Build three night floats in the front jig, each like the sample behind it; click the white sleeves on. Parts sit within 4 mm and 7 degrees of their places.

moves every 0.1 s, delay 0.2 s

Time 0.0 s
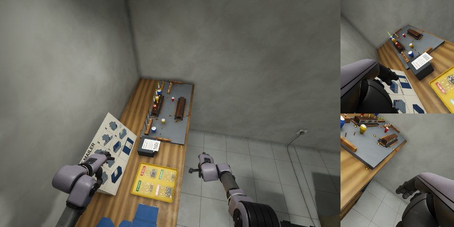C550 R546730335500600500518500598096t515488623i526605624m505606625r484606622l460602603e556622256 L425681313500600500482500402096t515512623i526395624m505394625r484394622l460398603e406649210 E510551

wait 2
R500500501501500500500
R501500503502501500500
R502500504504501500500
R503499505506501499500
R503498508508501499500
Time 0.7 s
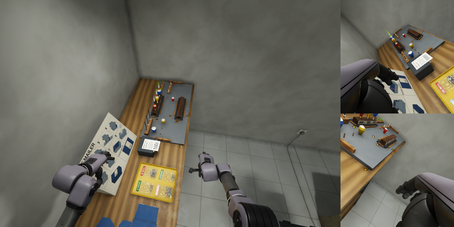C550 R546730336500600502519498598096t515488623i526605624m505606625r484606622l460602603e556623256 L425681313500600500482500402096t515512623i526395624m505394625r484394622l460398603e406649210 E510551

R502497510509501500500
R502497509510501501500e498509493
R502495510511501502500e498507494
R501494511513500503500e497510491
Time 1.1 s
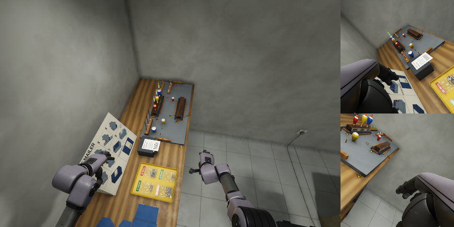C550 R547729340501599514521486597096t515488623i526605624m505606625r484606622l460602603e555626254 L424681313500600500482500402096t515512623i526395624m505394625r484394622l460398603e406649210 E510551

R500494510513499503500e497512489
R498492509513498504500e496513488
R496490508513496505500e496513486
R494490505512494507500e496514485
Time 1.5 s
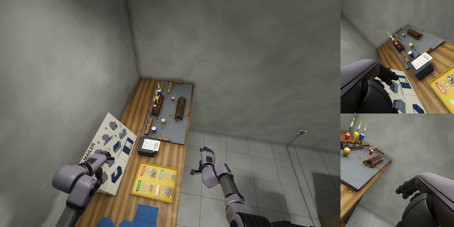C550 R547725346495594534521467592096t515488623i526605624m505606625r484606622l460602603e554630249 L425681313500600500482500402096t515512623i526395624m505394625r484394622l460398603e406649210 E510551

R493491502511493508500e496514484
R492491499509492508500e496515483
R493492495506491509500e496514482
R493493492503491509500
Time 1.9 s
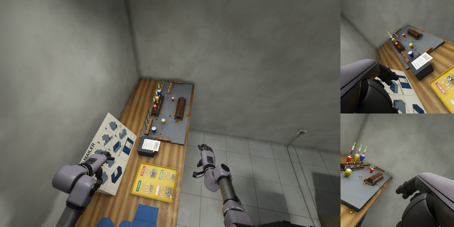C550 R544721347481586548515455588096t515488623i526605624m505606625r484606622l460602603e552636243 L425681313500600500482500402096t515512623i526395624m505394625r484394622l460398603e406649210 E510551

R494495488499491508500
R496497484496491507500
R500499481493492507500
R504500480490495505500
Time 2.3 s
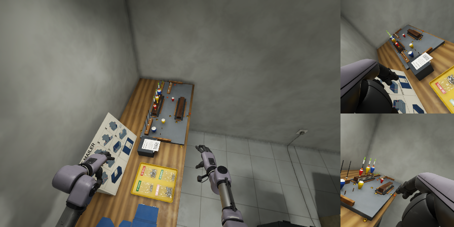C550 R541719343466582545509455589096t515488623i526605624m505606625r484606622l460602603e551641237 L424681313500600500482500402096t515512623i526395624m505394625r484394622l460398603e406649210 E510551

R508501478488497503500
R511501477486500502500
R517500477484504501500
R521499477484507499500
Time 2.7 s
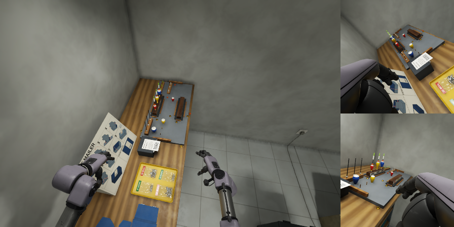C550 R543719334457586529505470595096t515488623i526605624m505606625r484606622l460602603e549646229 L424681313500600500482500402096t515512623i526395624m505394625r484394622l460398603e406649210 E510551

R524497477485510497500
R528495476485513496500
R529493477486516495500
R530490479488518494500
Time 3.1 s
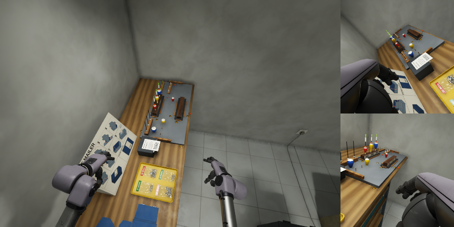C550 R552718323462591513517493598096t515488623i526605624m505606625r484606622l460602603e547649220 L425681313500600500482500402096t515512623i526395624m505394625r484394622l460398603e406649210 E510551

R530487480491519493500
R530485481493520493500
R529485482494520493500
R527483483496519493500
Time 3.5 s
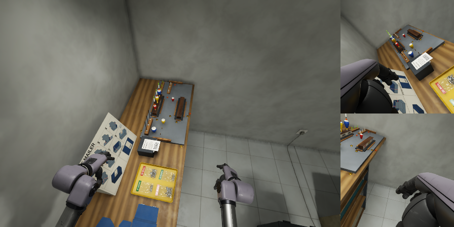C550 R566713313472596508542505590096t515488623i526605624m505606625r484606622l460602603e545652212 L425681313500600500482500402096t515512623i526395624m505394625r484394622l460398603e406649210 E510551

R524483484498518493500
R521484485499516494500
R518485488500514495500
R515487490501512495500
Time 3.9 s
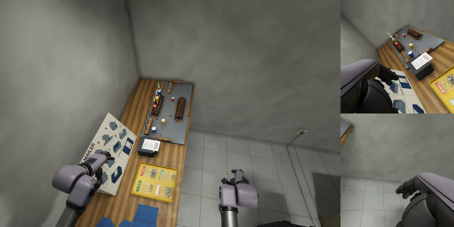C550 R579705305485598510569503572096t515488623i526605624m505606625r484606622l460602603e543654205 L424681313500600500482500402096t515512623i526395624m505394625r484394622l460398603e406649210 E510551

R512489492501510496500
R508492494500507497500
R505495496500504498500
hold
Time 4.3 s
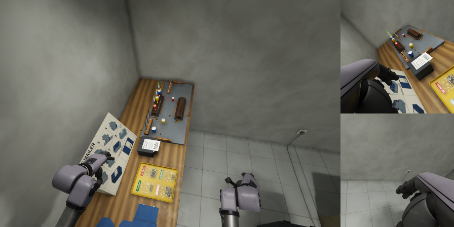C550 R584700301492599512579498561096t515488623i526605624m505606625r484606622l460602603e542654203 L425681313500600500482500402096t515512623i526395624m505394625r484394622l460398603e406649210 E510551

hold
hold
L502488501
L504475502
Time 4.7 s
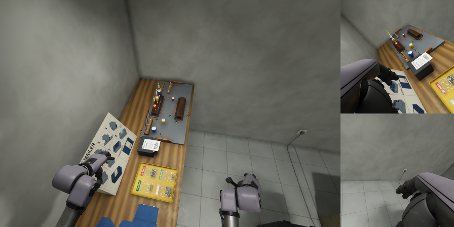C550 R585700301493599513580498560096t515488623i526605624m505606625r484606622l460602603e542654202 L425681313500600500482500402096t515512623i526395624m505394625r484394622l460398603e406649210 E510551

L505462504
L507456504
L508452504
L507453504
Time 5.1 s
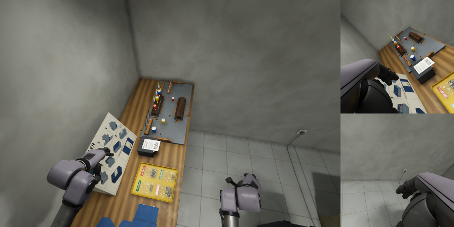C550 R585700301493599513580498560096t515488623i526605624m505606625r484606622l460602603e542654203 L427666314500600500482500402096t515512623i526395624m505394625r484394622l460398603e405648216 E510551

L505461504
L504472502
L503485501
hold
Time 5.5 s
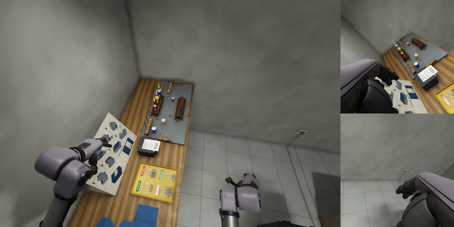C550 R585700301493599513580498560096t515488623i526605624m505606625r484606622l460602603e542654202 L429650315500600500482500402096t515512623i526395624m505394625r484394622l460398603e404646226 E510551

hold
hold
hold
B502498504
B506494511
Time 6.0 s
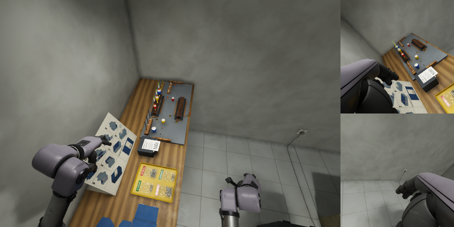C550 R585700301493599513580498560096t515488623i526605624m505606625r484606622l460602603e542654203 L430648315500600500482500402096t515512623i526395624m505394625r484394622l460398603e405646227 E510551

B510490519
B515486527
B519483535
B523479543
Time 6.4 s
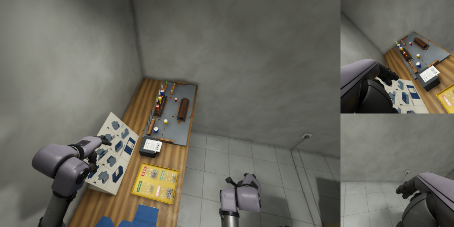C551 R585701307493599513579498561096t515488623i526605624m505606625r484606622l460602603e543655207 L429649319500600500483500401096t515512623i526395624m505394625r484394622l460398603e405647231 E510551

B526476550
B530473556
B533471560
B536468566
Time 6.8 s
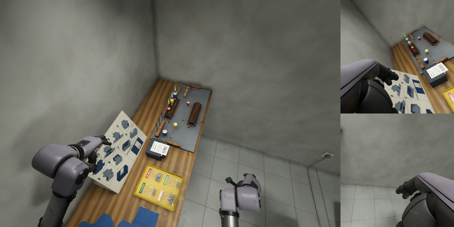C551 R583707310493599512577498564096t515488623i526605624m505606625r484606622l460602603e545661210 L427655317500600500486500401096t515512623i526395624m505394625r484394622l460398603e406653228 E510551

B539466571
B542464575
B544463579
B545461583
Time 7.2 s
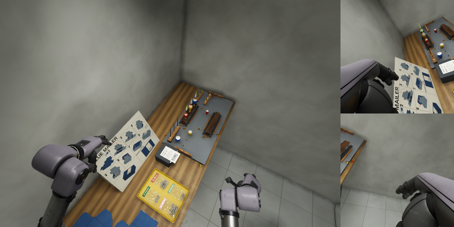C550 R583703309493599512578498562096t515488623i526605624m505606625r484606622l460602603e541658207 L428652319500600500485500401096t515512623i526395624m505394625r484394622l460398603e404649231 E510551

B546461583
B546461582
B547460584
B545461583
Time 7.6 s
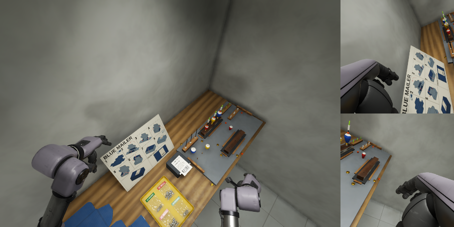C551 R583704309493599512577498563096t515488623i526605624m505606625r484606622l460602603e542658205 L427653317500600500486500401096t515512623i526395624m505394625r484394622l460398603e404650229 E510551

B546461583
B544462580
B543463577
B541465574
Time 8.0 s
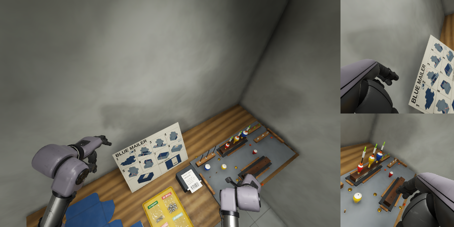C550 R584701311493599512578498562096t515488623i526605624m505606625r484606622l460602603e542655208 L429650321500600500484500401096t515512623i526395624m505394625r484394622l460398603e404647234 E510551

B537468568
B535469564
B532471559
B528475552
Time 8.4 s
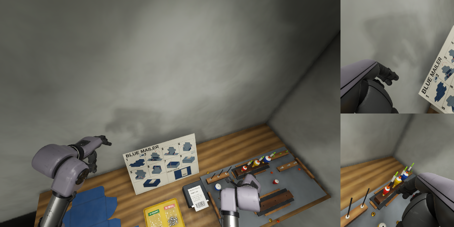C551 R584703308493599512578498562096t515488623i526605624m505606625r484606622l460602603e543657205 L429651317500600500485500401096t515512623i526395624m505394625r484394622l460398603e405649229 E510551

B524478546
B520482538
B516485531
B512488523
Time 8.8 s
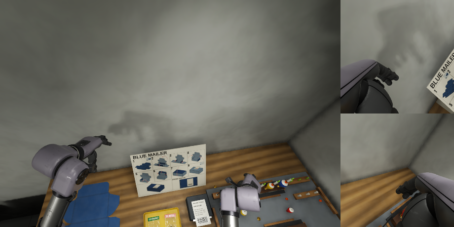C551 R587703306493599512579498562096t515488623i526605624m505606625r484606622l460602603e545657205 L431651317500600500484500401096t515512623i526395624m505394625r484394622l460398603e407649228 E510551

B508492515
hold
hold
hold
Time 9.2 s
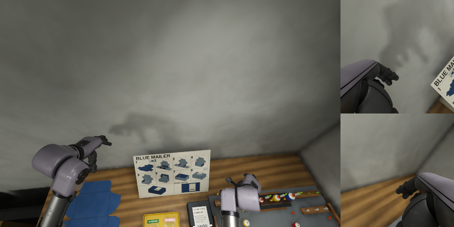C551 R588705308493599513579498561096t515488623i526605624m505606625r484606622l460602603e546659209 L432654321500600500483500401096t515512623i526395624m505394625r484394622l460398603e408651233 E510551

hold
hold
R500502500 L500502500
R500507500e500507500 L500507500e500507500
R500516500e500516500 L500516500e500516500
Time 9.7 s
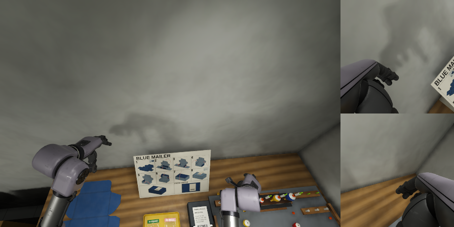C550 R584700306493599513579498561096t515488623i526605624m505606625r484606622l460602603e542655207 L428649318500600500483500401096t515512623i526395624m505394625r484394622l460398603e405646230 E510551

R500522500e500521500 L500523500e500522499
R500524500e500522500 L500524500e501522498
R500522500e500521500 L500522500e500521499
R500517500e499521500 L500517499e499520502
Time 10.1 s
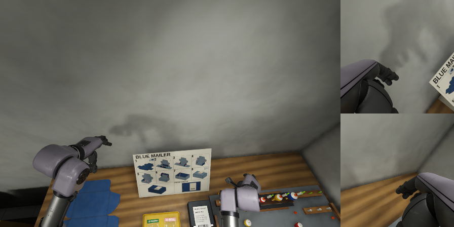C550 R585704308493599513579498561096t515488623i526605624m505606625r484606622l460602603e544657209 L429652320500600500483500401096t515512623i526395624m505394625r484394622l460398603e406649231 E510551

R500509500e499514500 Le498512503
hold
hold
hold
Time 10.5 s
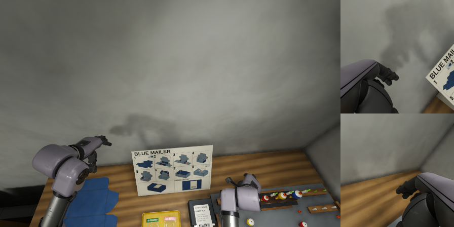C551 R584703305493599513580498560096t515488623i526605624m505606625r484606622l460602603e542657206 L429651318500600500482500402096t515512623i526395624m505394625r484394622l460398603e404649231 E510551

L500501500
hold
Rm500495500r500499500
Rm500471496r502482501l501495503
Rm500446477r504452490l507468506
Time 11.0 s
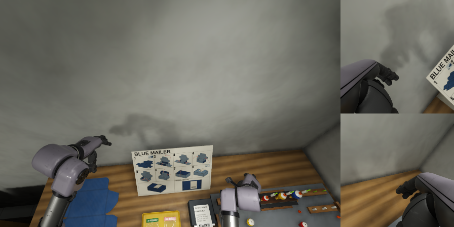C551 R584702305493599513580498560096t515488623i526605624m505606625r484606622l460602603e542657206 L429651319500600500482500402096t515512623i526395624m505394625r484394622l460398603e404649231 E510551

Ri500499500m500446460r505437461l512441488
Rm500467455r503455449l511443462
Rm500488470r501481460l506468451
Rm500499488r500497479l501493467
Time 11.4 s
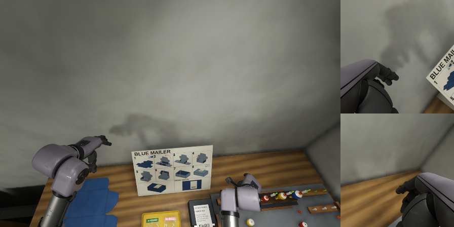C551 R584702305493599513580498560077t515488623i526605625m505555605r488559611l467570609e542657206 L429651319500600500482500402096t515512623i526395624m505394625r484394622l460398603e404649231 E510551

Rm500499496r500500492l500500489
Rt500501500i499495501r500500495l500500497
R501498499t500504501i499491501
R502495498500501500500t500508501i499488501
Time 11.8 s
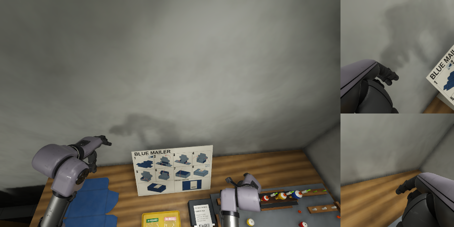C551 R584702305493599513580498560071t515488623i526604624m505544575r489540568l473537561e542657206 L429651319500600500482500402096t515512623i526395624m505394625r484394622l460398603e404649231 E510551

R503496497500502500500t500510501i499489499
R503498496500502501500t500511500i499489494
R503499496500502501500t500511497i499490490
R504500496500502500500t500511491i499490486
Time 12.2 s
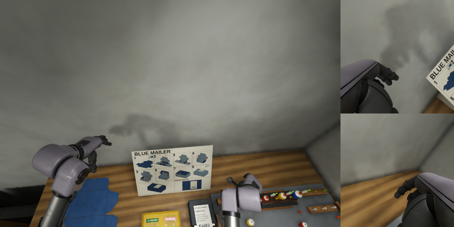C551 R585701304493599513581498559057t515495624i525592625m505543575r489540566l473537560e542657206 L429651319500600500482500402096t515512623i526395624m505394625r484394622l460398603e404649231 E510551

R504501496501503500500t500511487i499491489
R504502496t500510487i499490494
R504502496500502500500t500510492i499490499
R504502496500502500500t500510496i499489500
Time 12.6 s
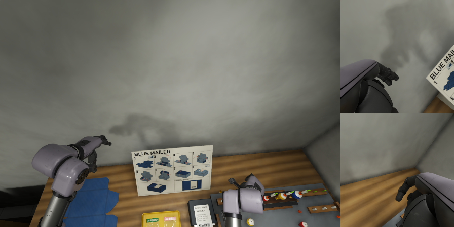C551 R587701302493599514583498556035t515510617i524578611m505543575r489540566l473537560e543657204 L429651319500600500482500402096t515512623i526395624m505394625r484394622l460398603e404649231 E510551

R504503496500503501500t500510499
R504503496t500510499i499495499
R504503496500502500500t500505500
R503503496500502500500t501505498i500491496m500500498r500500498l500501498
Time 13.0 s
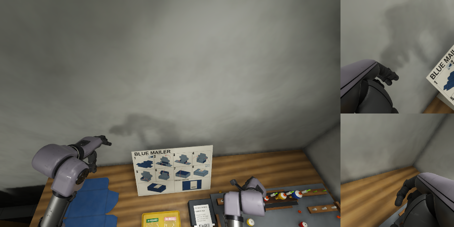C551 R589702300493599514585498553015t515524609i522565610m505543575r489540566l473537560e545657203 L429651318500600500482500402096t515512623i526395624m505394625r484394622l460398603e404649231 E510551

R503503496501503500500t500496500i500498500m500501500r500500499l500501500
R504502496t500498500
R504503496500502501500t499502501m500500501r500500501l500500501
R504503496500502501500t500504500
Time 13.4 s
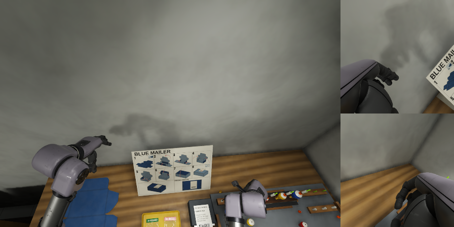C551 R590703299493599515586498551007t516528607i522559607m505543573r489540565l473538559e545658202 L429651319500600500482500402096t515512623i526395624m505394625r484394622l460398603e404649231 E510551

R504503496500503500500t500505500
R504503495500503500500t501508497i499492497m500500498r500500499l500500498
R504503496t500501500i500500501m500500499r500500501l500499500
R504503496500502501500i500501501m500500501r500500501
